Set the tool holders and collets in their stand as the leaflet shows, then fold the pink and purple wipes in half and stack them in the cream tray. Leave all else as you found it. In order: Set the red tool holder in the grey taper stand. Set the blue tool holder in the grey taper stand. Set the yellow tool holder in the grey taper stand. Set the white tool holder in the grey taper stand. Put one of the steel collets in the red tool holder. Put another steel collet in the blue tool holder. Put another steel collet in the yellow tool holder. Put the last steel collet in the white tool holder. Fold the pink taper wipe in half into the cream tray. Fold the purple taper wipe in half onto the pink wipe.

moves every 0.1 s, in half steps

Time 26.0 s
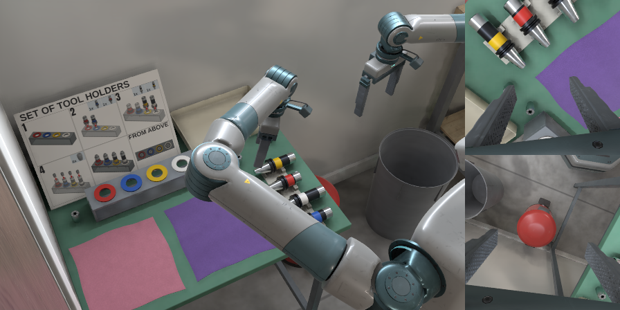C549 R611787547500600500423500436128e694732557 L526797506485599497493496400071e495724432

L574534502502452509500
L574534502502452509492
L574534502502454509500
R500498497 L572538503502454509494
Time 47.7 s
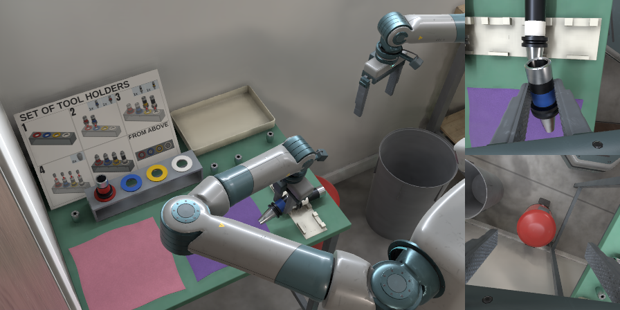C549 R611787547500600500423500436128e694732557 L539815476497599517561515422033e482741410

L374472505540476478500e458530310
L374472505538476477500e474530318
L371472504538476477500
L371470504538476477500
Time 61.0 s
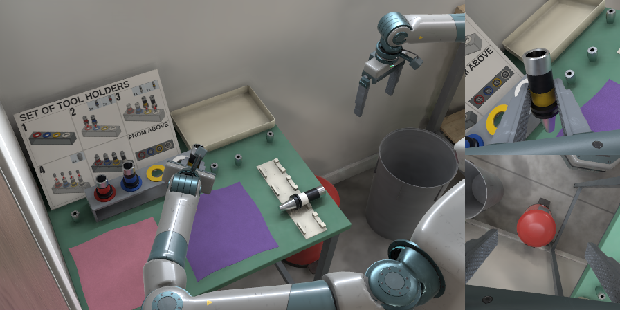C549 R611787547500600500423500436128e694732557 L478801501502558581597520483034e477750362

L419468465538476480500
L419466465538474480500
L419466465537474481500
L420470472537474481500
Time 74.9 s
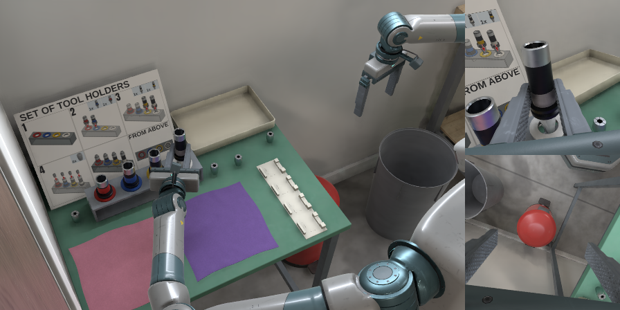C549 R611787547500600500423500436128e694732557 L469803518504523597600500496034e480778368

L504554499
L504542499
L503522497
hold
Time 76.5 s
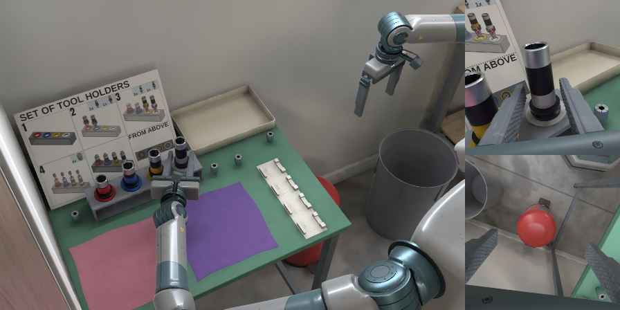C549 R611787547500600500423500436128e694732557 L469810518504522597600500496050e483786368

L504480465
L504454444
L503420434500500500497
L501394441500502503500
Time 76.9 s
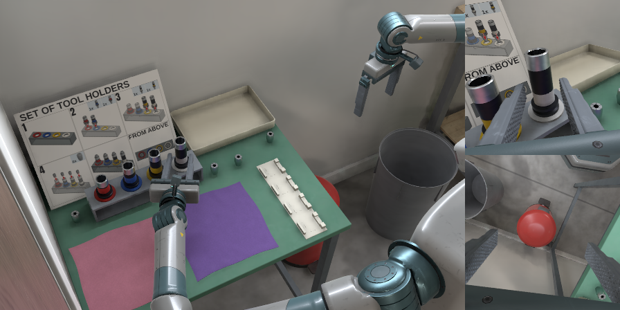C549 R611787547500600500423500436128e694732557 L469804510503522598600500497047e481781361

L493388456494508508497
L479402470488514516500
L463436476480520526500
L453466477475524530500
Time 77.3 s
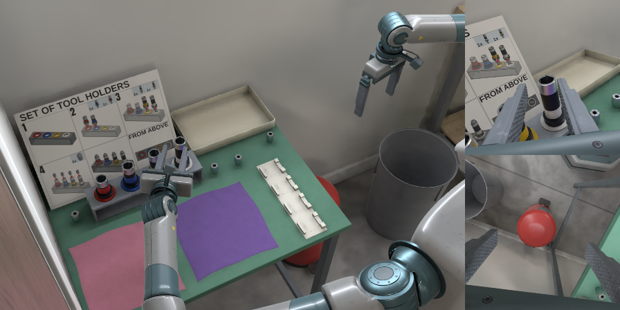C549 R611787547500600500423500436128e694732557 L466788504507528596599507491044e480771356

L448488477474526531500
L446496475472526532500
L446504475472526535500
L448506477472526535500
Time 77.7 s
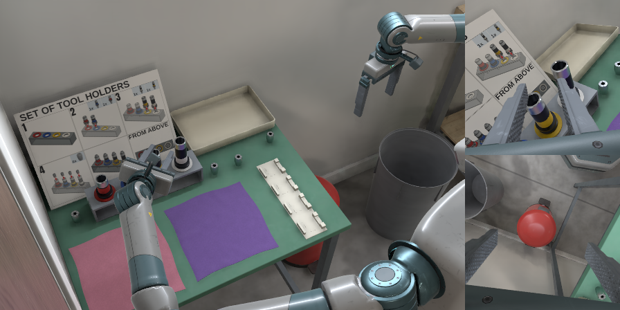C549 R611787547500600500423500436128e694732557 L457788501514544589594523474044e478768362

L448510477471526534500
L448510477471526534500
L448510477471524534500
L448508477472524535500
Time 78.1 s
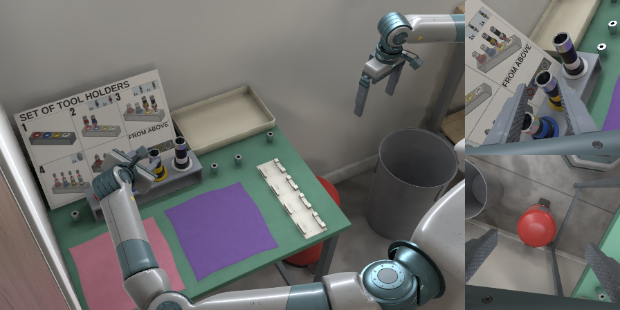C549 R611787547500600500423500436128e694732557 L448790497517560578583534456044e477764371

L446508475472524535500
L446508475472526535500
L444508475471526534500
L444508475469526535500
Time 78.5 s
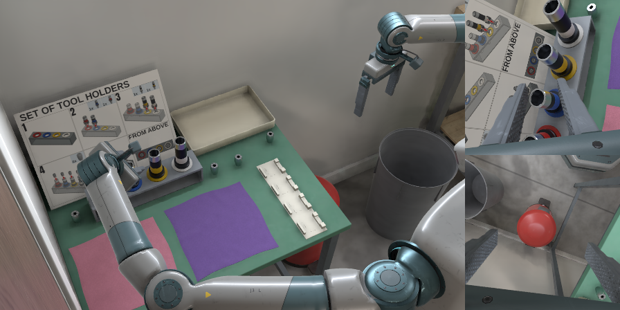C549 R611787547500600500423500436128e694732557 L438792493514575565567541438044e476758380

L444508475469524535500
L444508475471524536500
L442508474472524535500
L442506474472526535500
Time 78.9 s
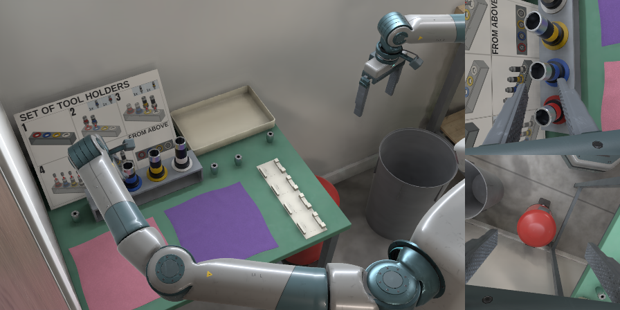C549 R611787547500600500423500436128e694732557 L428793489507586550549541423044e477752390

L441504475472526535500
L441504475471526536500
L442506476471524536500
L441504475471524536500
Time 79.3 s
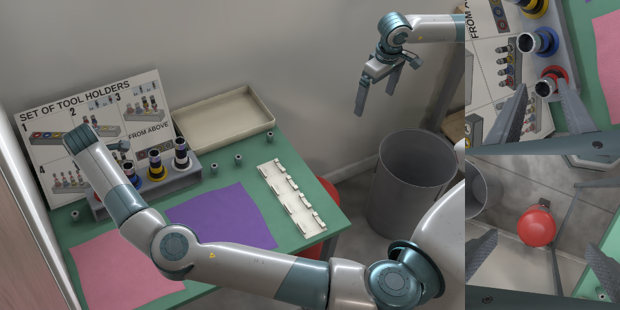C549 R611787547500600500423500436128e694732557 L418795486495593536528536411044e478746399

L441504475472524535500
L439502476472526535500
L439502476472526535500
L439510476471526536500
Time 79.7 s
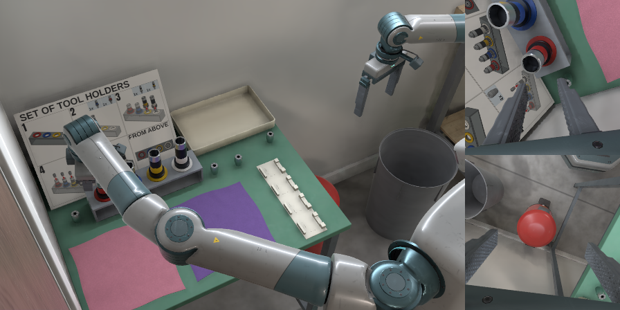C549 R611787547500600500423500436128e694732557 L408796482481596523509525403044e480743406

L439530476471526536500
L442558476472524535500
L445590477474524534500
L455606479477520528500
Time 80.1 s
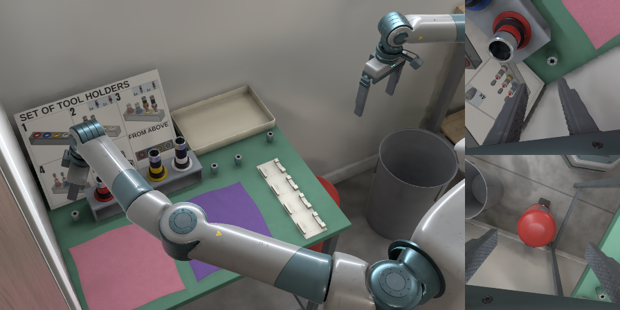C549 R611787547500600500423500436128e694732557 L398804478465593511491509401044e481746409

L470604484483514520500
L484584490492508512500
L495550494
L500522497500502503500
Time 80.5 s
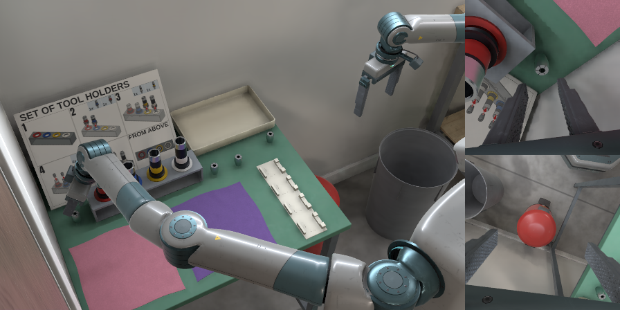C549 R611787547500600500423500436128e694732557 L393819477457590507484500401044e481754410

hold
hold
hold
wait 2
L502498496
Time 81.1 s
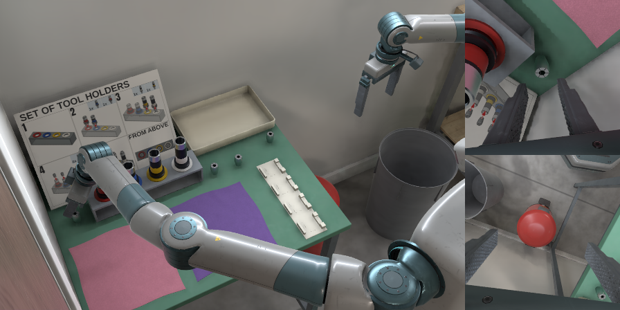C549 R611787547500600500423500436128e694732557 L393820477457590507484500401044e481755410

hold
hold
hold
L503514497
L505532496
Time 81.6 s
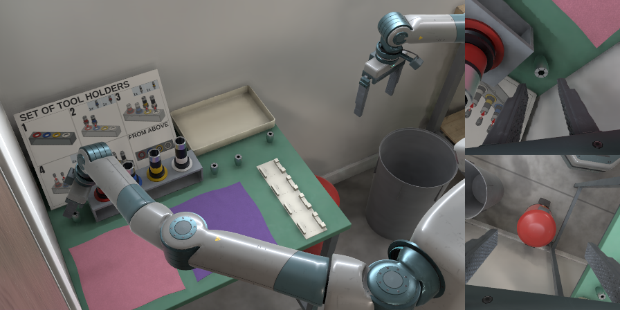C549 R611787547500600500423500436128e694732557 L393821476457590507484500401044e481755410

L505544496498500501500
L503542497
L503530497
hold
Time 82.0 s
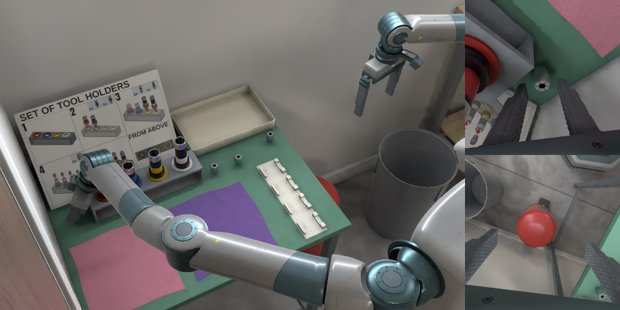C549 R611787547500600500423500436128e694732557 L393828476457590507484500401044e482759411

hold
hold
hold
L503498497500500500460
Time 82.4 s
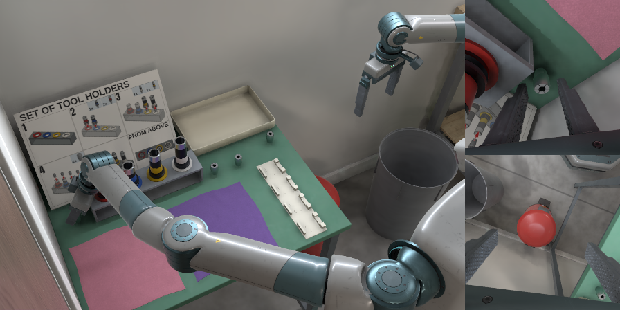C549 R611787547500600500423500436128e694732557 L393829476457590507484500401044e482759410

L503498497500500500460
L504496499500500500467
L503496497
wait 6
L503472497
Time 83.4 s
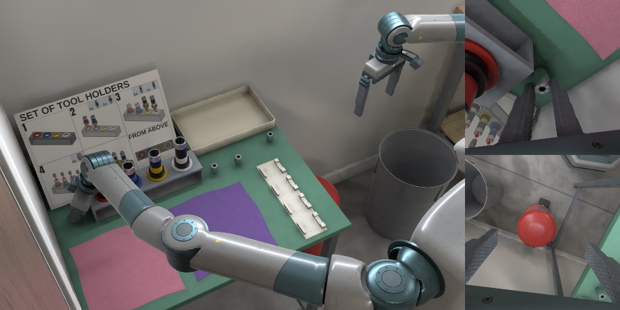C549 R611787547500600500423500436128e694732557 L393829476457590507484499401023e482759411

L504442499
L510410502
L518388505500502500500
L527378513
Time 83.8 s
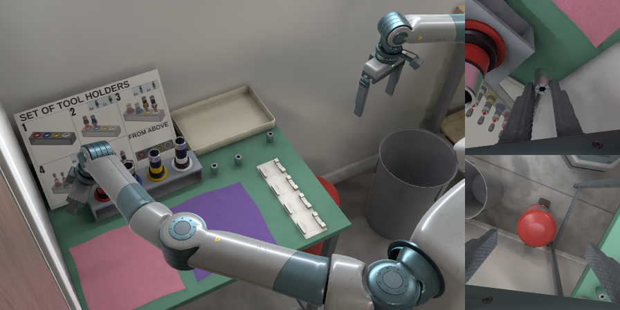C549 R611787547500600500423500436128e694732557 L394817477457590507484500401023e481753409

L536376516500504500500
L547382523500506500500
L556390531500508500500
L574410542500510500500
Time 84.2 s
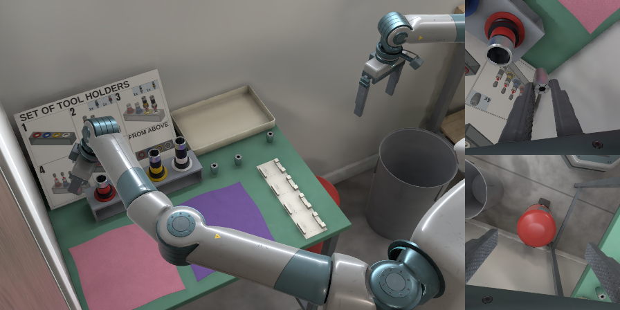C549 R611787547500600500423500436128e694732557 L400798481456590508481500402023e480743406

L585434548500512500500
L577472542500510500500
L557504532500508497500
L533518516
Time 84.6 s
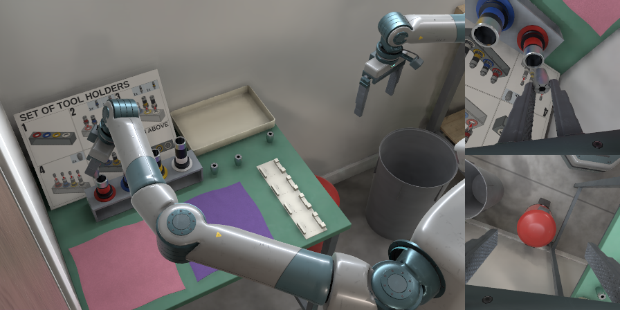C549 R611787547500600500423500436128e694732557 L412791488457590510475499403023e480740405

hold
hold
hold
hold
hold
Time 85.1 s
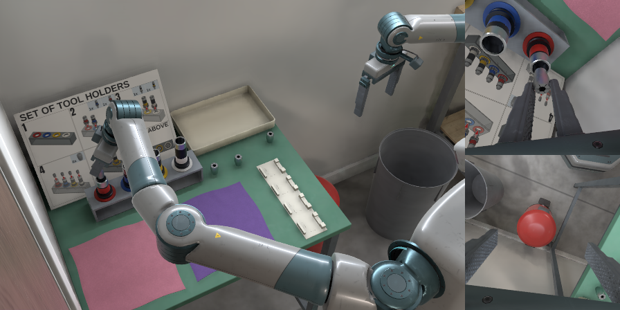C549 R611787547500600500423500436128e694732557 L414793489458590511474500403023e480741405

L503512497501500502500
L504528499
L503540497
L503540497
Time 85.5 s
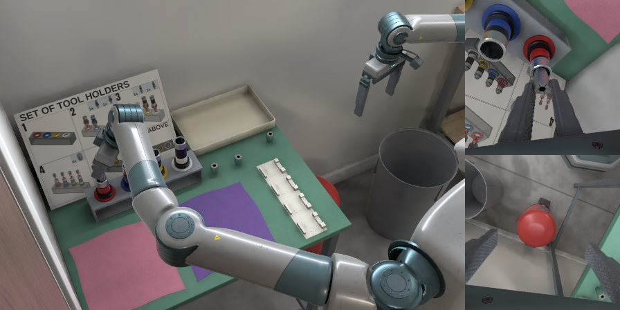C549 R611787547500600500423500436128e694732557 L414797489458590511474500403023e480743404

L503528497
L504514499
hold
hold
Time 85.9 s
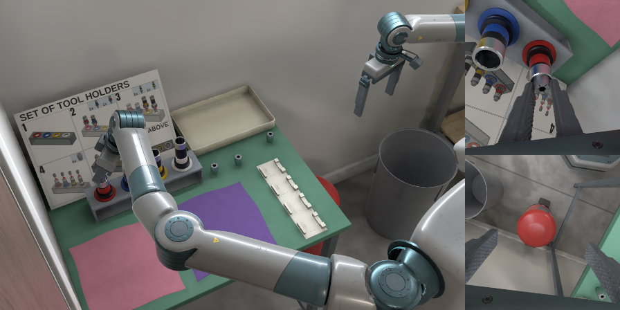C549 R611787547500600500423500436128e694732557 L414800489457590512474500403023e480745403

hold
L504498499500500500514
hold
hold
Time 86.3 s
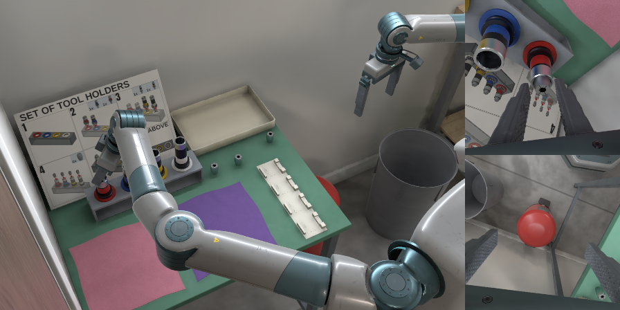C549 R611787547500600500423500436128e694732557 L415800489457590512474500403037e480745404

hold
L503484497
L506456500
L530442510500500497503
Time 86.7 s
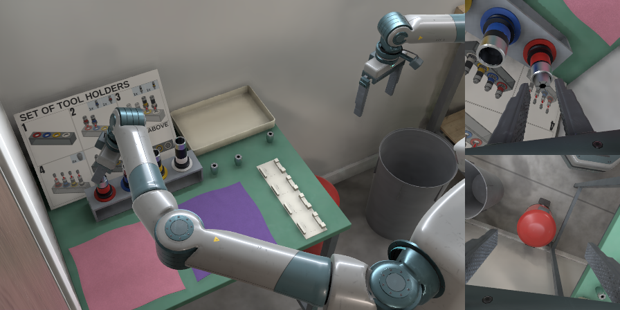C549 R611787547500600500423500436128e694732557 L415797489457590511474500403038e480744404

L568446526499500493500
L602462538498498491500
L622472545497498487500
L629478547495498486503e516480542
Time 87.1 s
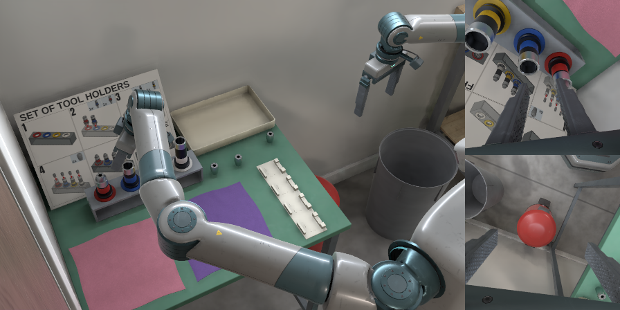C549 R611787547500600500423500436128e694732557 L431791495462592510475501403043e481740406

L630480548495498486500e519476549
L632480547495498486500e521480551
L632484547497500484500
L631486550497500484500
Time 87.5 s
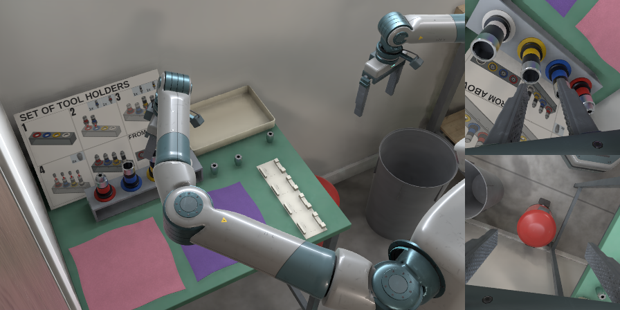C549 R611787547500600500423500436128e694732557 L452788504470595508476500403043e483736413

L631492550497498484500
L631496550497498484500
L631498552497498484500
L627510551497500484500
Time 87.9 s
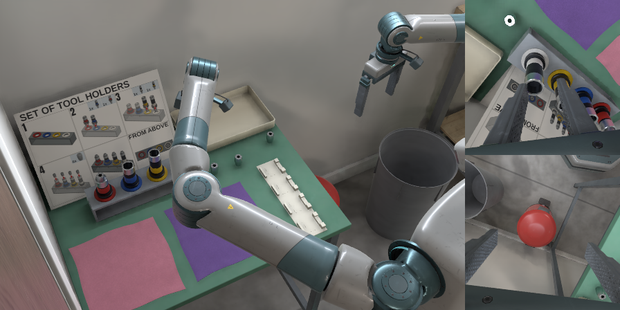C549 R611787547500600500423500436128e694732557 L474788513478597506477501403043e488735423

L617530546495500486500
L595562536497500487500
L571594526
L546616516499498493500
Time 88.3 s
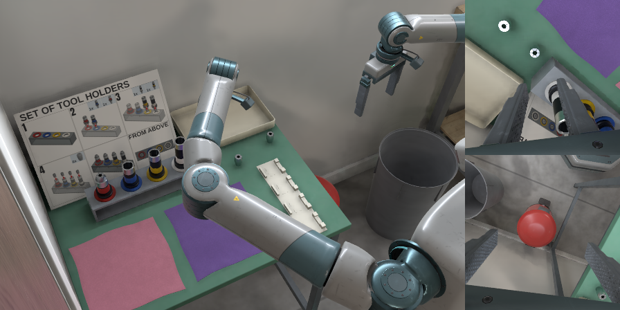C549 R611787548500600500423500436128e694732557 L489798519484599504477500403043e492740431

L533626511
L522620504
L514602504
L508574501
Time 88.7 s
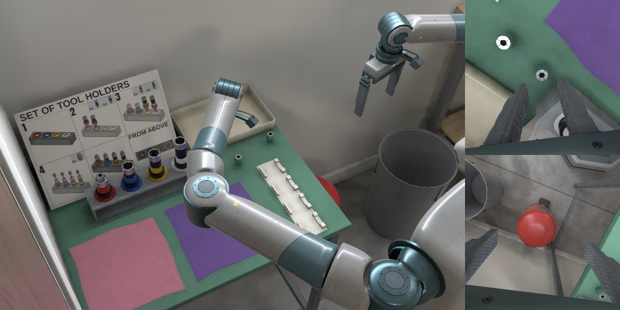C549 R611787548500600500423500436128e694732557 L493818520485599503477500403043e492750433

L503542497
hold
hold
hold
hold
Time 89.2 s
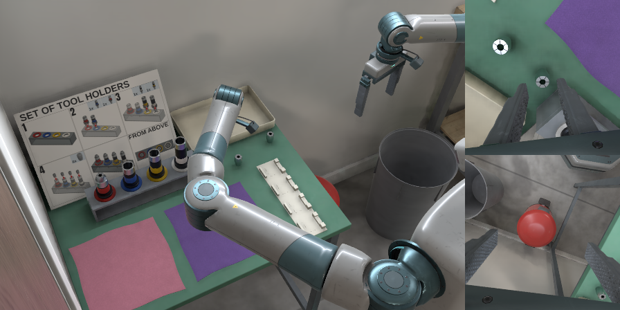C549 R611787548500600500423500436128e694732557 L493822520485599504477500403043e492753433

hold
hold
L497498497
hold
L497498497
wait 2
L500514497
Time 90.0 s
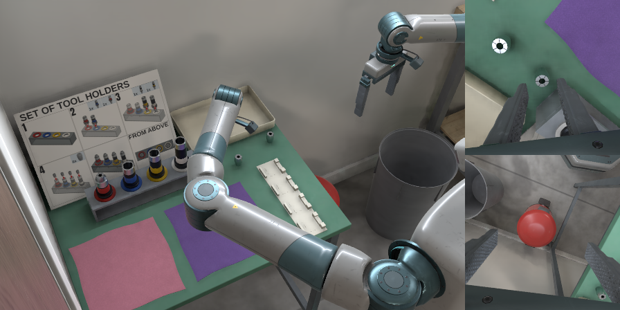C549 R611787547500600500423500436128e694732557 L493822520485599504477500403043e492753433

L500528497499500498500
L500542497
L502542499
L502530499
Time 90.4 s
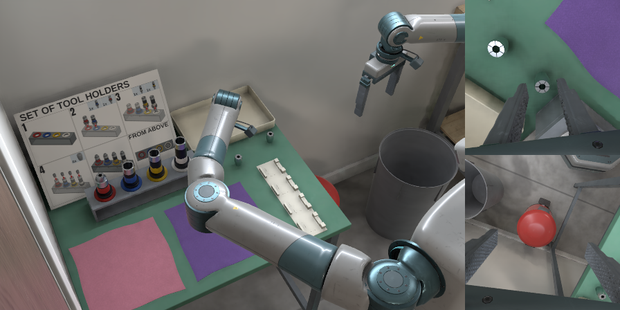C549 R611787548500600500423500436128e694732557 L493827520486599503477500403043e493757433

hold
hold
hold
L500500497502500499460
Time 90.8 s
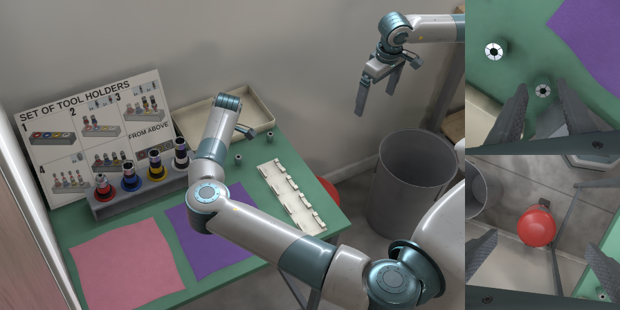C549 R611787547500600500423500436128e694732557 L493829521486599503477500403043e493758434

L500498497502500499460
L500498497500500500465
hold
hold
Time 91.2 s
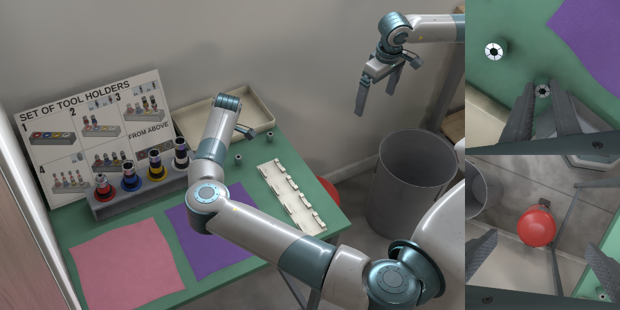C549 R611787547500600500423500436128e694732557 L493829521486599503477500403022e493758433

hold
L500470497
L500440497
L500402497
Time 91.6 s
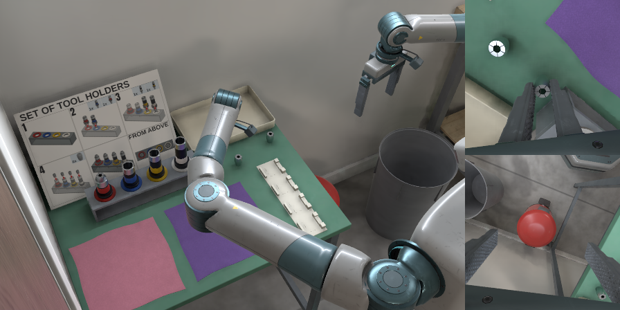C549 R611787548500600500423500436128e694732557 L493824521486599503477500403022e493756433

L499380496
L489368494
L477366489500498500500
L467366484499496498500
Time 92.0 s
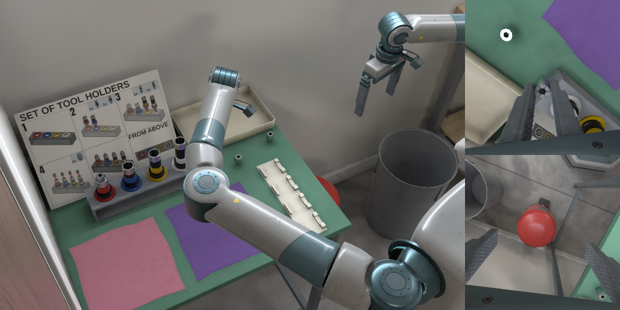C549 R611787547500600500423500436128e694732557 L490803520486599503478500402022e492745433

L459370480500494500500
L442384474500492500500
L423404467500490500500
L402436458500486500500
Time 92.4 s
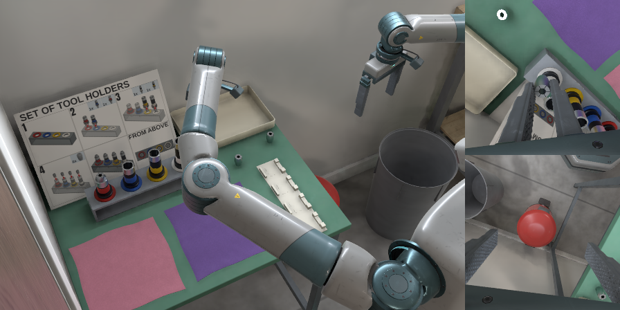C549 R611787547500600500423500436128e694732557 L480785516487599502483500402022e492735431

L387466453500484500500
L377488451500484500500
L372498448501484502500
L373504446500482503500
